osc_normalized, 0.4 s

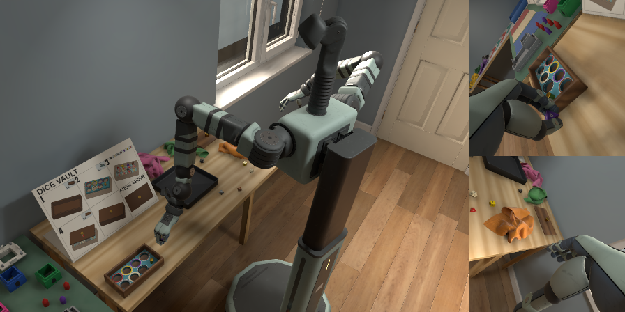R 439 -407 212, 0 2 -100, 73 68 2, 81, tips 13 -10 103, 18 89 104, 3 90 105, -11 90 102. L 262 484 71, 0 0 -100, 28 -96 0, 8, tips 13 -29 104, 20 -46 105, 5 -51 106, -8 -36 49. Base. Camera -529 970 1194, 55 -57 -62, -67 -73 8

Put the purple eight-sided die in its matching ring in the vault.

[0.000, 0.000, 0.000, 0.000, 0.000, 0.000, -1.00, 0.000, 0.000, 0.000, 0.000, 0.000, 0.000, 0.000, 0.000, 0.000, 0.000, 0.000, 0.000, 0.020, 0.333, 0.000, -0.002, -0.004, -0.094, 1.00, 0.000, 0.000, 0.000, 0.000, 0.000, 0.000, 0.000, 0.000, 0.000, 0.000, 0.000, 0.000, 0.000, 0.000, 0.000]
